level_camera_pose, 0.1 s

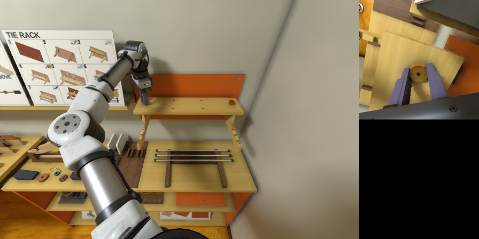R -168 356 580, -1 100 1, -52 -1 85, 25. Base. Head 0 39. Camera 731, 0 63 78, 100 0 0
R458589395499600501448499585025 B500500500 E500500

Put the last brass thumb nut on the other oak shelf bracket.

R457589395498600501445498583038
